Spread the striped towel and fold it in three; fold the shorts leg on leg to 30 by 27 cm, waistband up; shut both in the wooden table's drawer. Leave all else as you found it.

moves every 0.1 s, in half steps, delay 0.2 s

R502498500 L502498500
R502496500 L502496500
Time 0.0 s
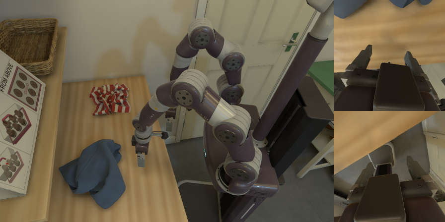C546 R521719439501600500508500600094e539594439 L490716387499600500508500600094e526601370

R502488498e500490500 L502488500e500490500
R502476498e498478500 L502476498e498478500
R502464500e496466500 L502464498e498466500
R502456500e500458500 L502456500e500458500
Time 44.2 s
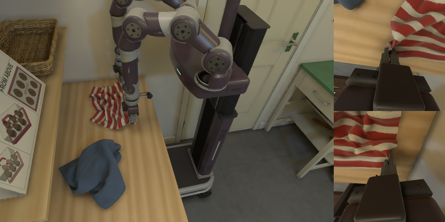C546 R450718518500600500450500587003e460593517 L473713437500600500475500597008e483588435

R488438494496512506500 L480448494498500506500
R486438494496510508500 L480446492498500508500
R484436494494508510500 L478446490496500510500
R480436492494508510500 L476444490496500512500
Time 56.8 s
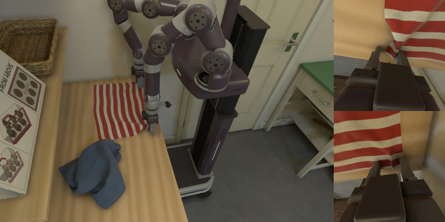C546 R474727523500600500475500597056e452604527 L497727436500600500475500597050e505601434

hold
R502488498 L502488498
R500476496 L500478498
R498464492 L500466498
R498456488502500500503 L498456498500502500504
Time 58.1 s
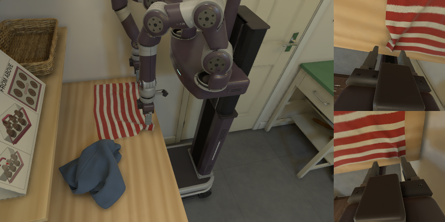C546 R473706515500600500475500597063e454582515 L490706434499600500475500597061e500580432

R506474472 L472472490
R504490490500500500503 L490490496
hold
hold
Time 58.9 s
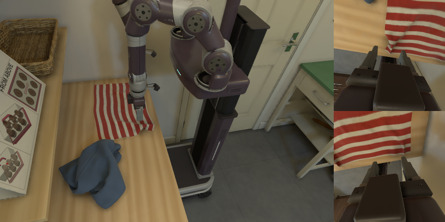C546 R474698508500600501475499597066e458572506 L481697432500600500475500597064e491571431

R504492492 L494494496500500500503e504498494
R506478472 L468478490e508488486
R510466454500500500503 L446466486e510482480
R512466450 L438460486504500498500
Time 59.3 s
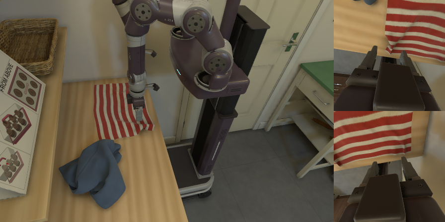C546 R474697506500600501476499597066e459572505 L479697431499600499475501597067e491571430

R510472456 L444468488504500498504
R508480466 L460482488
R506488478 L472488492
R504494490
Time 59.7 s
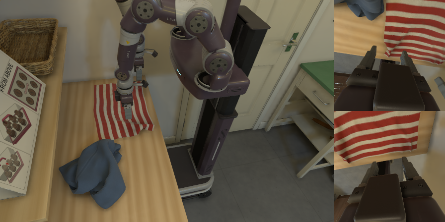C546 R476690497499600501476499597069e465565494 L467690428500600500475500597071e492568427

Re514496508
Re512498510
Re512498510 L502498500
Re510500508
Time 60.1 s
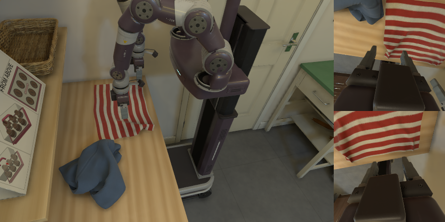C546 R476689495500600501475499597069e467563491 L465689428500600500475500597071e491567426

Re510498508
R500500502
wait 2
Re512498508
Re512498508
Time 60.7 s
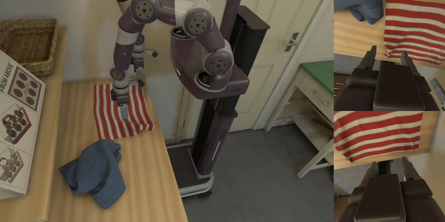C546 R476690495500600501475499597069e467563492 L465689428500600500475500597071e491567426

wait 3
B500503494
B501508482
B502515468
B503521454
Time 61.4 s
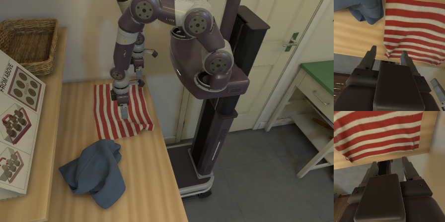C546 R476690495500600501476499597069e467563492 L465689428500600500476500597071e491567426

B504526442
B505530433
B506533427
B506534425
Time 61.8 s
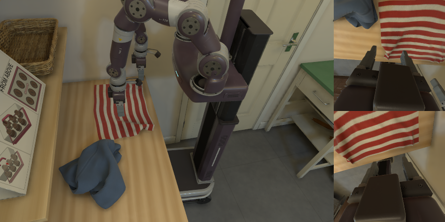C546 R480690497500600501488499599069e471563494 L461689432500600500488500599071e486567426

B506533427
B505531431
B504528438
L502498502500500502500 B503524448
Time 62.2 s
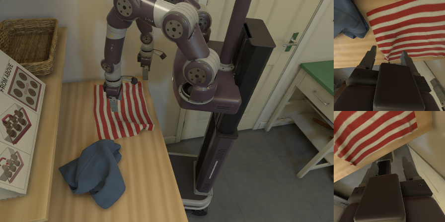C546 R488690499500600501510499600069e478563498 L455689439500600500510500600071e479567428

B503518461
B502511476
B501504490
hold
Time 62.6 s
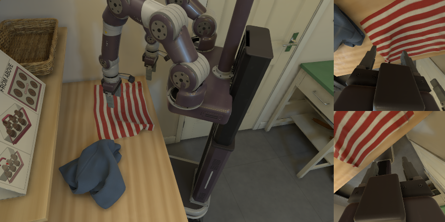C546 R494689498500600501525499597069e484563500 L452689445500600500525500597071e474567431

hold
L504498500
hold
hold
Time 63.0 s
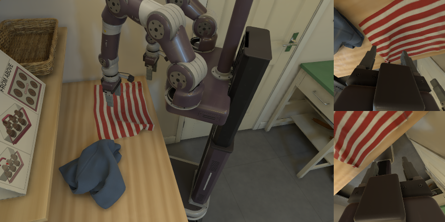C546 R494690499500600501527499596069e485563500 L451689446500600500527500596071e473567431

hold
hold
hold
R502502490500498500497 L500502496500498500500
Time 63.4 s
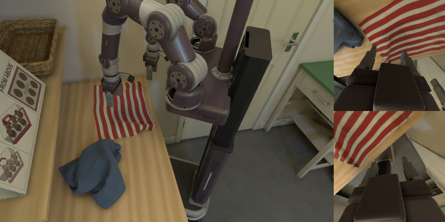C546 R494690499500600501527499596069e485563500 L451689446500600500527500596071e473567431

R502508478500494500500 L498506492500494500500
R504514462500490500494 L496510486500492500500
R504518450500488500486 L494512480500490500497
R504522440500486502500 L490516476500486500497
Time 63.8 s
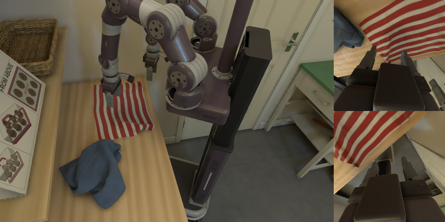C546 R495691497500600501525499597066e484564498 L451690445500600500525500597071e473568431

R504524434498484500491 L490518476500484500500
R504526432498484500500 L490520476500484500500
R506526430498484500491 L488518476500482502500
R506526430498484502500 L488518476500482502500
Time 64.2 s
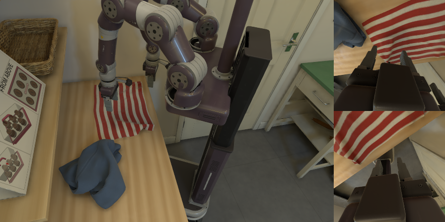C546 R495695485500600501515499599043e480570484 L449694441500600500516500599068e470571429

R506528430498482502492 L490520476500484500500
R506528430498482500500 L490520476500484500500
R504526430498484500491 L490520476500484500497
R504526432498484500500 L490518476500484502500
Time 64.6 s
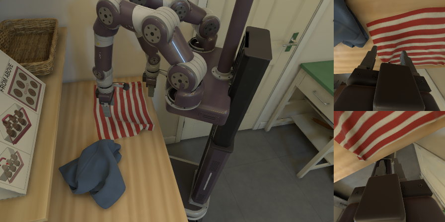C546 R496701471500600501503499600026e480576465 L446698436500600500503500600068e466575426

R506526432498482500492 L490520476500484502500
R506526432498482500500 L490520476500484500500
R504526432498484500500 L490518478500484500500
R504524438498484500500 L490516480498484500500
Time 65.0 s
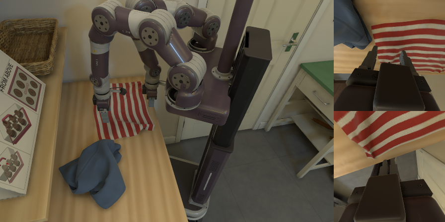C546 R496708456500600501491499600009e485581449 L443703431500600501491499600065e463579422

R504518448498486500500 L492514482498488500500
R502510470 L496508490500494502500
R502502490498498500503e502506496 Le508506494
R502500500498500500491
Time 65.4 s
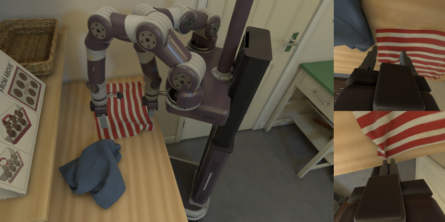C546 R497713443500600501480499598009e491586438 L441707426501600500480500598065e460583419

R502502494498498500500 L500498500500498500500
R502506484498496500500 L500502496500496500500
R502504486500496500500 L500502496500496500500
L500500498
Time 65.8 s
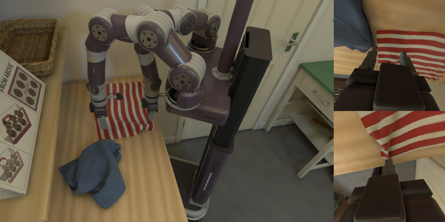C546 R497714442500600500479500598000e492587437 L440707426500600500479500598065e461584418

Re508498504
hold
hold
hold
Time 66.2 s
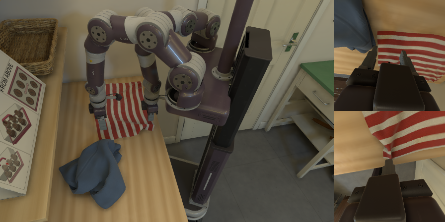C546 R497714440500600500477500597000e493587436 L440708425500600501477500597065e460584418

hold
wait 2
L504498504
hold
R504498504
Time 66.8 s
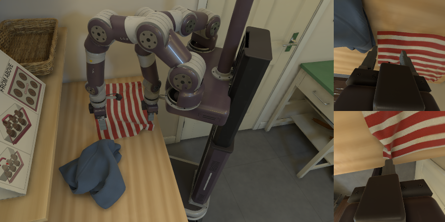C546 R497714440500600500477500597000e493587436 L440708425500600500477500597065e460584418

hold
hold
R502500500
hold
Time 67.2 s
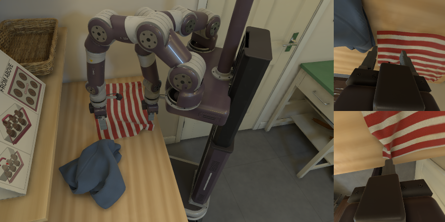C546 R497714440500600500477500597000e493587436 L440708425500600500477500597065e460584418

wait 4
R502504498
R502510492
R504516488
R504522484
R502498502500500500500 L502498502
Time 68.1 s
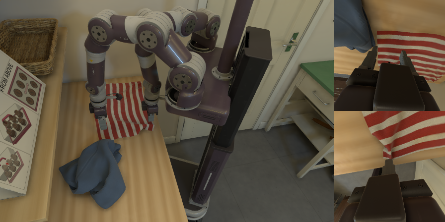C546 R497716439500600500477500597000e493588435 L440708425500600500477500597065e460584418

hold
hold
hold
hold
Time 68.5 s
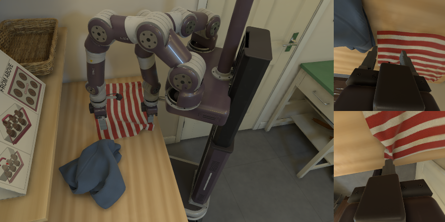C546 R496716438500600500478500597000e493589435 L440708425500600500477500597065e460584418

hold
R502500500
hold
R502502502
hold
R502502502
hold
R504502498
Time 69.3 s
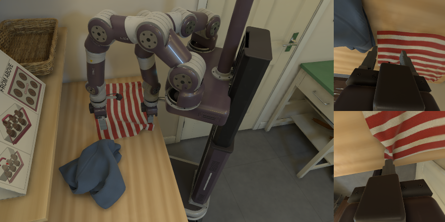C546 R496717438500600500478500597000e493589435 L440708425500600500477500597065e460584418

R504500498
hold
R506498498
hold
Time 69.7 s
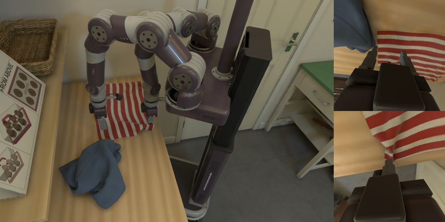C546 R496717438500600500478500598000e493590435 L440708425500600500477500597065e460584418

R506500496e504502496
R508500494e506502494
R502498502500500500500 L502498502
hold
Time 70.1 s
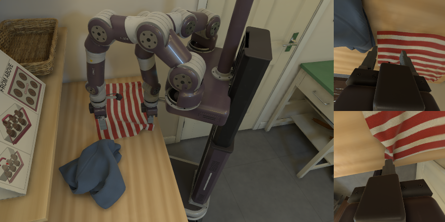C546 R496717438500600500479500598000e493590435 L440708425500600500477500597065e460584418

R502498502500500500500 L502498502
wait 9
R506506494
R502498502
hold
